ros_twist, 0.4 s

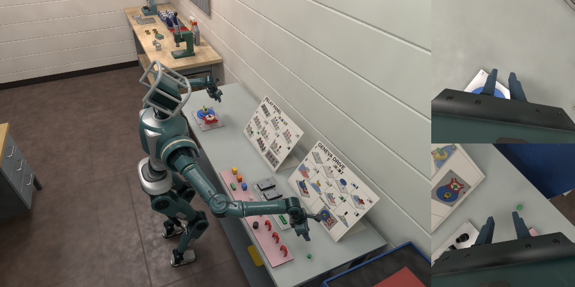R 475 -708 108, 39 -23 -89, -52 -85 -1, 40. L 526 468 103, 37 19 -91, 45 -89 -1, 26. Base. Camera -159 -1205 1270, 28 70 -66, 93 -37 -1

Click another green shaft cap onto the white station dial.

right_twist: {linear: {x: -0.001, y: -0.122, z: -0.023}, angular: {x: 0.02, y: 0.00, z: -0.37}}
right_gripper: {position: 0.040}
left_twist: {linear: {x: 0.000, y: 0.000, z: 0.000}, angular: {x: 0.00, y: 0.00, z: 0.00}}
left_gripper: {position: 0.026}
cmd_vel: {linear: {x: 0.000, y: 0.000}, angular: {z: 0.000}}
